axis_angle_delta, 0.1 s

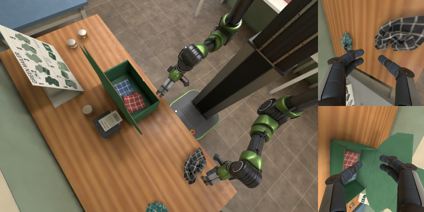R 440 -186 241, 77 11 -63, 56 34 75, 40, tips 0 -29 145, 12 28 146, -12 28 146. L 494 287 153, 55 -4 -83, -83 6 -56, 33, tips 0 26 146, 12 -25 147, -12 -25 147. Base. Camera 705 8 934, -28 -19 -94, -79 60 12

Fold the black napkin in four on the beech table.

right position: -1.0 1.9 0.1; rotation: 0.56 -0.12 -0.82 8.0; gripper: 4.0; thumb: 0.0 0.1 0.0; index: 0.0 0.0 0.0; middle: 0.0 0.0 0.0
left position: -0.5 0.1 -0.1; rotation: -0.30 -0.03 0.95 8.9; gripper: 3.3; thumb: 0.0 0.0 0.0; index: 0.0 0.0 0.0; middle: 0.0 0.0 0.0
base: 0.0 0.0 0.0
